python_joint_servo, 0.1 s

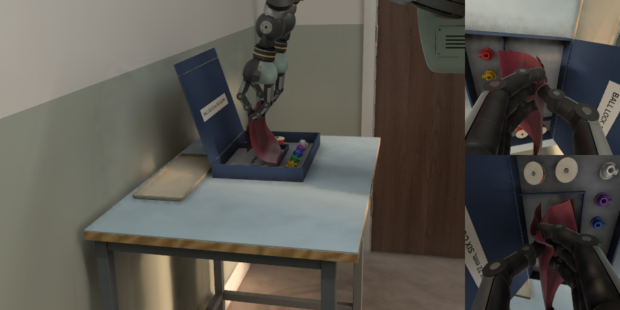R joints 112 37 -127 100 -56 2 -37, 606 -221 174, 23 4 -97, -96 -15 -24, 0, tips 0 -5 142, 23 2 144, 0 11 148, -23 4 145. L joints 109 -3 -120 85 -62 8 6, 577 -35 174, 23 4 -97, 96 14 23, 0, tips 0 3 142, 23 -6 145, 0 -13 147, -23 -6 145. Torso joints 784. Base. Camera -16 1508 535, 37 -88 -28, -92 -38 -4
right.servo_j([1.946, 0.637, -2.210, 1.739, -0.969, 0.036, -0.653])
right.gripper.move(0.000)
right.move_thumb(0.000, -0.005, 0.142)
right.move_index(0.023, 0.002, 0.144)
right.move_middle(0.000, 0.011, 0.148)
right.move_ring(-0.023, 0.004, 0.145)
left.servo_j([1.894, -0.045, -2.103, 1.482, -1.086, 0.133, 0.105])
left.gripper.move(0.000)
left.move_thumb(0.000, 0.003, 0.142)
left.move_index(0.023, -0.006, 0.145)
left.move_middle(0.000, -0.013, 0.147)
left.move_ring(-0.023, -0.006, 0.145)
torso.move(0.784)
base.move(0.000, 0.000, 0.000)

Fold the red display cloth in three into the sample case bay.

right.servo_j([1.891, 0.604, -2.213, 1.659, -0.925, 0.022, -0.685])
right.move_thumb(0.000, -0.003, 0.140)
right.move_index(0.023, 0.002, 0.145)
right.move_middle(0.000, 0.002, 0.144)
right.move_ring(-0.023, 0.002, 0.144)
left.servo_j([1.853, -0.058, -2.137, 1.408, -1.053, 0.116, 0.059])
left.move_thumb(0.000, 0.000, 0.141)
left.move_index(0.023, -0.006, 0.144)
left.move_middle(0.000, -0.005, 0.144)
left.move_ring(-0.023, -0.004, 0.144)
